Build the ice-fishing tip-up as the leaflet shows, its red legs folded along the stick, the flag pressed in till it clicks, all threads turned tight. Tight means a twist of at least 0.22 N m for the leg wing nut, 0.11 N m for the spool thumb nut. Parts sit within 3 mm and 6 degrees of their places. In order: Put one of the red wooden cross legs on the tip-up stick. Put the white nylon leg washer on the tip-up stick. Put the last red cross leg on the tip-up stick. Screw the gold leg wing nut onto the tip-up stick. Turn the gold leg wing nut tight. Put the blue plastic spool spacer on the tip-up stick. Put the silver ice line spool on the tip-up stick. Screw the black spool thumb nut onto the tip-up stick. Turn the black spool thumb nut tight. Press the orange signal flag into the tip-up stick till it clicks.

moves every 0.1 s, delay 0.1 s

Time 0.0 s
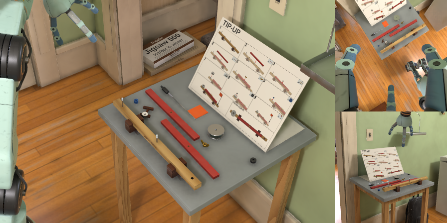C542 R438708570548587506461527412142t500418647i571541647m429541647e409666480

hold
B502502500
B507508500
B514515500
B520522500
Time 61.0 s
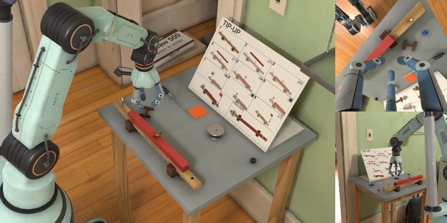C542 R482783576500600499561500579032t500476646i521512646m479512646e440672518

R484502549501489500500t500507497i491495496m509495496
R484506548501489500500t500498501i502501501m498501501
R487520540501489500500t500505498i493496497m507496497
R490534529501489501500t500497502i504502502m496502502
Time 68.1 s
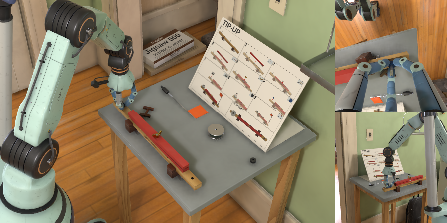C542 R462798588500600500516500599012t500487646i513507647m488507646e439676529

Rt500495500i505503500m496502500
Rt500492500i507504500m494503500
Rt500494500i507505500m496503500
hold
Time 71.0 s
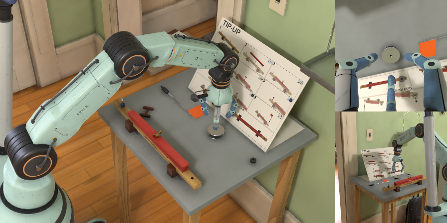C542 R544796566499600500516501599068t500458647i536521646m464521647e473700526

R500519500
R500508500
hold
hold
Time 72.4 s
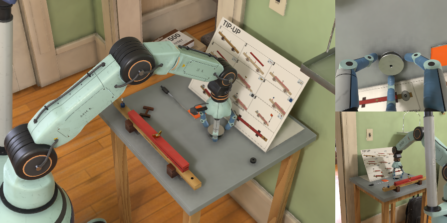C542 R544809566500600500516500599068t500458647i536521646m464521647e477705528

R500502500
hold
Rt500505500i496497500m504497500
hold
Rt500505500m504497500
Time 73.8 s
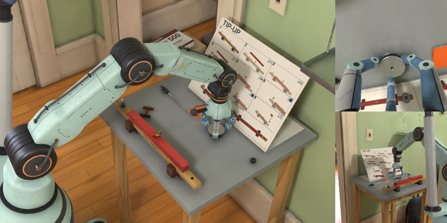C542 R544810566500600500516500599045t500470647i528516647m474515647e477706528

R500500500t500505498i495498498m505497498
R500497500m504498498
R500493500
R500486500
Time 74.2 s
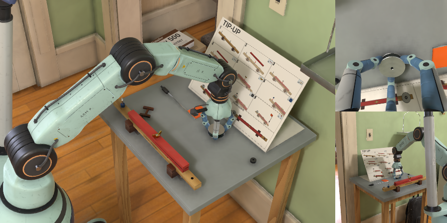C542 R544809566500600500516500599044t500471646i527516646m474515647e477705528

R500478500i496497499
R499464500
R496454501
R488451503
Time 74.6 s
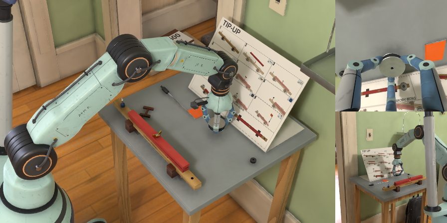C542 R544796566500600500516500599044t500471646i527516646m474515647e473699526

R477456506
R465470510
R456483512
R450492514
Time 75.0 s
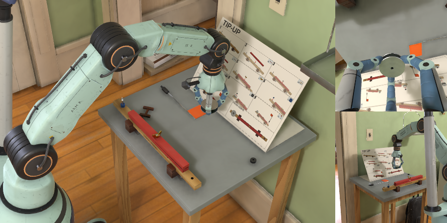C542 R531780569501600500516500599044t500471646i527516646m474515647e461687524

R449498514
R450500514
R450500514
R449500514
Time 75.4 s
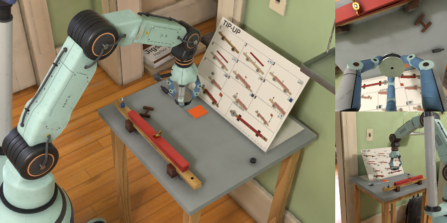C542 R512779575501600500516500599044t500471646i527516646m474515647e452680523

R449500513
R450500513
R449500514
R450500514
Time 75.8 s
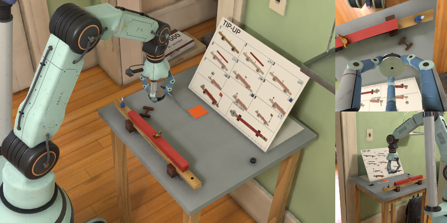C542 R486779581501600500517500599044t500471646i527516646m474515647e441673520

R451500514
R455504513
R463509510
R478512506
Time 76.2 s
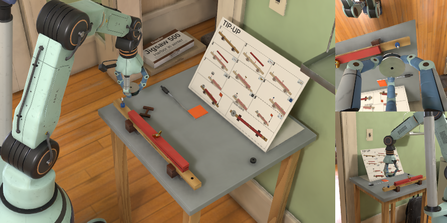C542 R466781587501600499516500599044t500471646i527516646m474515647e435671521

R491512503t500503500i495498499m504496499
R499508501
R500503500
R500500500501500500500
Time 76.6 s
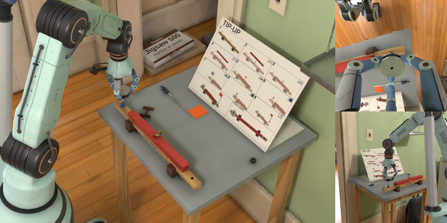C542 R462785588500600500517500599044t500471647i527516646m474515647e436672522

hold
hold
R499505498
R497508497
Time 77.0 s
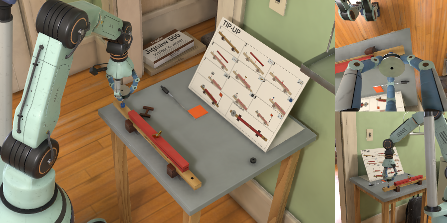C542 R462785588500600500517500599044t500471647i526516646m474514647e436672522

R499507498i497497499m505498498
R501505500
R501504500
R501503500
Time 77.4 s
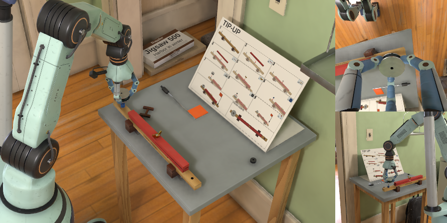C542 R461788588500600500517500599044t500471647i527516646m474515646e436672523

R500503500
R500503500
hold
hold
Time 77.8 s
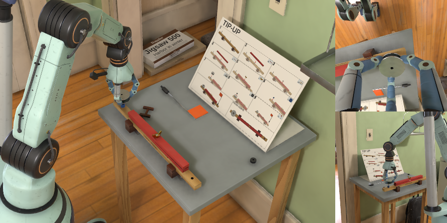C542 R462789588500600500517500599044t500471647i527516646m475515646e437673524

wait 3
R500508500
R500515500
R500515500
R500510500t500503499i497498499m503498499
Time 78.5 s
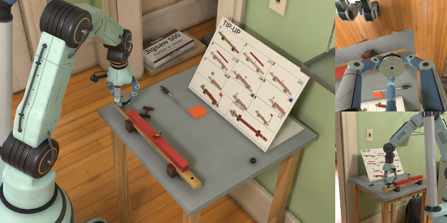C542 R462793588500600500517500599044t500471647i527516646m474515646e437674526

R500505499t500501500i499499500m501499500
Rt500499500i501501500m499501500
R500500500t500496500i503502500m497502500
Rt500494500i505503500m495502500
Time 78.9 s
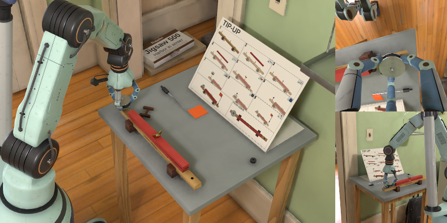C542 R462795587500600500517500599046t500470647i528516647m474516646e438675527

Rt500486500i512507500m488506500
Rt500489500i508504500m490505500
Ri505503500m494504500
Rt500498499
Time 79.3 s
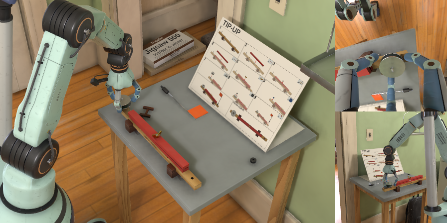C542 R462795588500600500517500599068t500458647i537521647m464521646e438675527

hold
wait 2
R500487500
R503474498
R516472492500498500500
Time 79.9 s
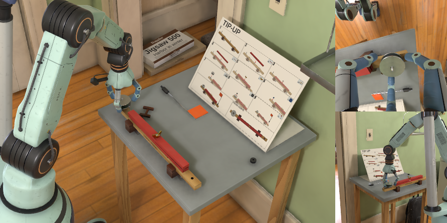C542 R462791588500600500517500599069t500457646i537522647m464521646e437673524

R531477485499496500500t500505500i495497500m505497500
R541487480499495500500t500511500i490494500m510494500
R546496478500494500500t500512500i490494500m510494500
R547500477500494500500t500511500i489494500m510494500
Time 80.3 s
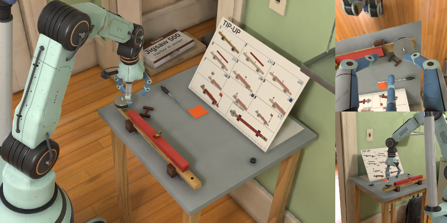C542 R474783582500600500511500599061t500461646i534520647m467519647e438672519

R548501476499494499500t500511500i490494500m509494500
R549500476499494499500t500506498i492495497m508495497
R548501477500494500500t500503500i496498500m503498500
R548501477500494499500t500505498i492495497m508496497
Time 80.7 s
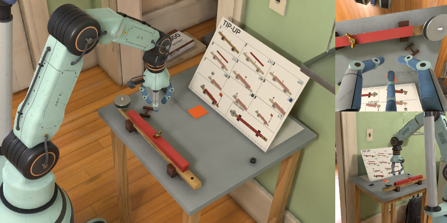C542 R495783571500600500502500600034t500475646i522513646m478512646e444674518

R548500476499494499500t500514495i483490492m517490492
R548500477500494499500t500502500i497498499m503498499
R548501477500494499500t500508498i490494496m510494496
R548501477499494499500t500493504i510506506m490506506
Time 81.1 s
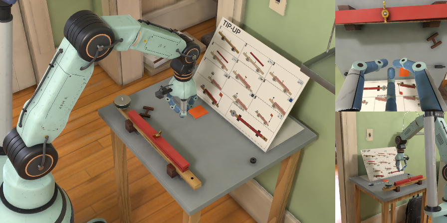C542 R516783561499600501493499600009t500484643i510505641m490506641e453679517

R547500477499494499500
R547500477500494499500t500493503i510506504
R548500476500495499500
R549501476500495499500m498501500
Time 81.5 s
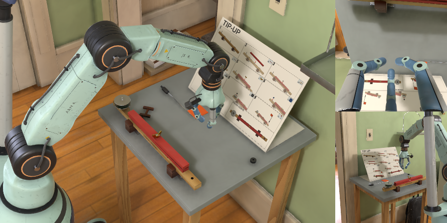C542 R537783550500600500483500599026t500478646i518510646m482511646e465686517

R548501477500494500500
R547502477500494500500
R546506478500494499500
R539519481499494499500
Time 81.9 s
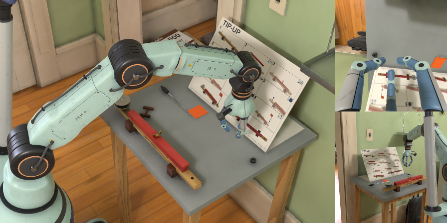C542 R559783540499600501474499597030t500477647i520511646m480512647e479700515

R531533485499494499500
R518540492500495499500
R506539497500497499500
R501530500
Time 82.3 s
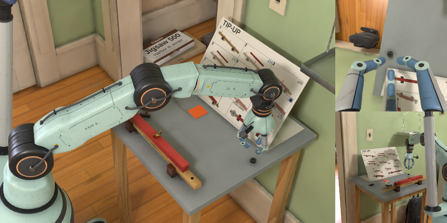C542 R572796533499600500466500594030t500477647i520511646m480512647e489717513

R500520501
R500510501
hold
hold
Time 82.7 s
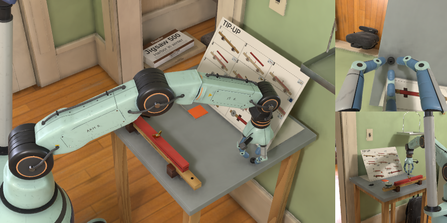C542 R572805533500600500465500594030t500477647i520511646m480512647e491720514

hold
hold
R500505499
R500510499
R500510500
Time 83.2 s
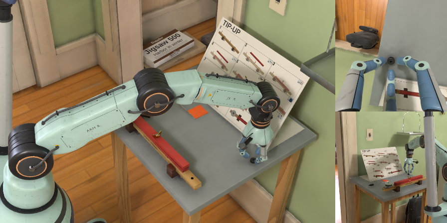C542 R572806533500600500465500594030t500477647i520511646m480512647e491720514

R500507500
R500504500
hold
hold
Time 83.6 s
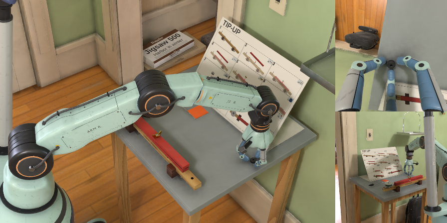C542 R572809533500600500465500594030t500477647i520511646m480512647e492722514

Rt500505500i496498500m504498500
hold
Rt500505500i496498500m504498500
Rt500505500i496498500m504497500
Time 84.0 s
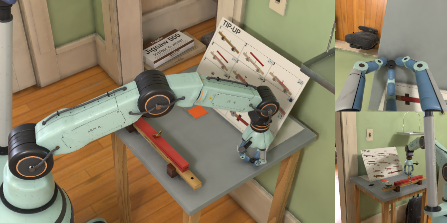C542 R572809533500600500465500594023t500481647i517510647m483510647e492722514

Rt500505500i496498500m504497500
Rt500505500i496497500m504497500
Rt500501500i499499500m501500500
Rt500504498i496497498m505497498
R500498500m505497497
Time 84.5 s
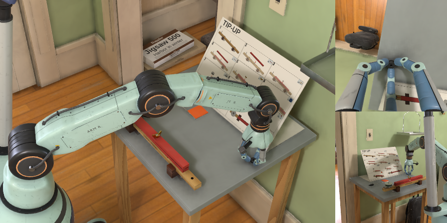C542 R572809533500600500465500594017t500485648i515509647m485508647e492722514

R500495500
R500490500
R500484500
R500473500500497500500
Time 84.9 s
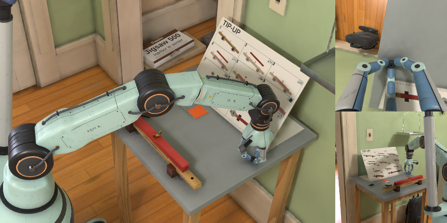C542 R572807533500600500465500594016t500485647i514508647m486508647e491721514

R500459500500492500500
R497452501500489500500
R492451503500488500500
R483456509500487500500
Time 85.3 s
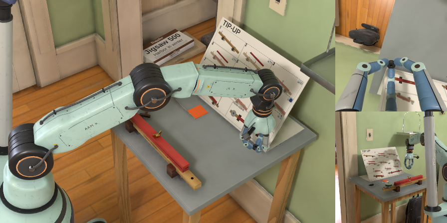C542 R572791533500600500456500590016t500485647i514508647m486508647e488714513

R471466515500486500500
R461478519500486501500
R456489521500487501500
R455496522500487501500
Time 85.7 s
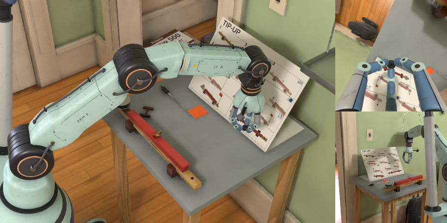C542 R560776539501600500438500579016t500485647i514508647m486508647e478699514

R454499523500487501500
R453500523500487500500m503498498
R454500522500487500500
R454500522500486501500
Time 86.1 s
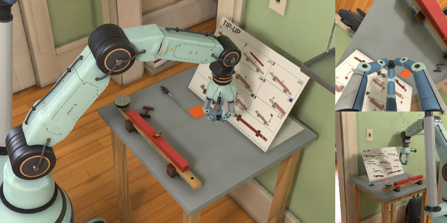C542 R537775550501600500422501563016t500485647i514508647m486508646e460683516

R455500523500487501500
R455499523500487501500
R454499523500487501500
R454500523500487501500
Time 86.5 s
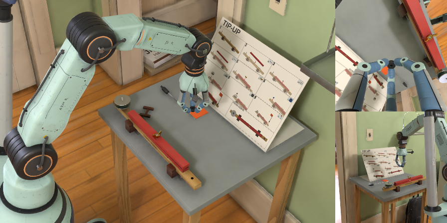C542 R519775559501600500412501548016t500485647i514508647m486508646e452677516

R454500522500487501500
R455500522501487501500
R454500523501486501500i495498497
R454500523500486501500
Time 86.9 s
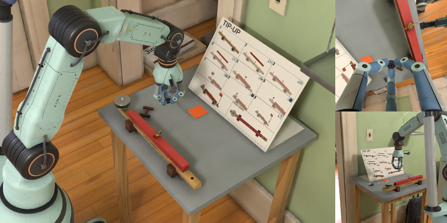C542 R499775569501600500404501529016t500485647i514508647m486508646e443673516

R454500523500487501500
R454500522500487501500
R454500523500487500500
R458503521501488500500i497497498
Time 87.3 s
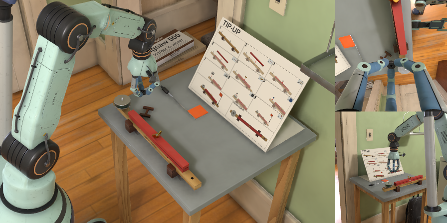C542 R479775579501600500400501508016t500485647i513509646m485508646e437670516

R463507518501489501500
R474511513500492501500
R487513507
R496510502
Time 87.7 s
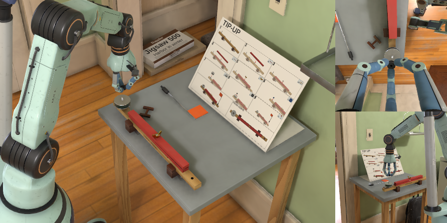C542 R463778587501600500400501492016t500485647i514509646m485508646e434670519

R499505500
R500501500
hold
hold
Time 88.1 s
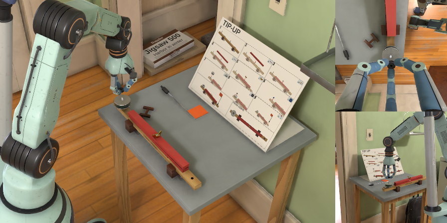C542 R462780588501600500400501492016t500485647i514509646m486508646e434671520

hold
R501509500
R501517500
R500516500
R500511500
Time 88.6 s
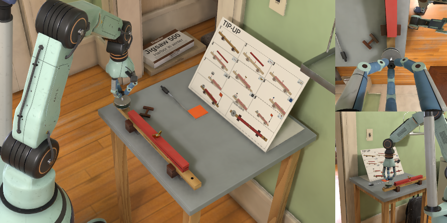C542 R462785588500600500400500492016t500485647i514509646m486508646e435672522

R500507500
R500504501
R500503502
R499503501
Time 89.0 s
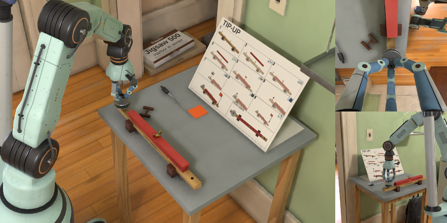C542 R462788588500600500400500492016t500485647i514509646m486508646e436673524

R500503500
R500503500
R500502500
R500501500
